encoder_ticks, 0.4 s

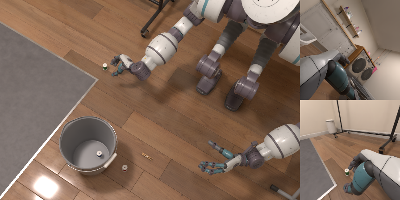R joints 15 12 14 103 -32 -85 157, 339 -604 140, 33 -50 -80, -83 -56 0, 53, tips 21 21 154, 30 95 155, 6 95 155. L joints 35 41 -32 99 3 36 100, 587 105 348, 12 -99 0, -95 -12 -30, 119, tips 21 13 152, 30 -130 154, 6 -130 154. Torso joints 74. Camera 1238 42 1913, -42 -18 -89, -52 85 8
2218,2189,2212,3225,1689,1076,3829,53,21,21,154,30,95,155,6,95,155,2445,2511,1690,3176,2081,2455,3181,119,21,13,152,30,-130,154,6,-130,154,74

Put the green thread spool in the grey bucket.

2179,2187,2260,3156,1702,1185,3852,53,21,21,154,30,95,155,6,95,154,2445,2511,1690,3176,2081,2455,3181,119,21,13,152,30,-130,154,6,-130,154,74
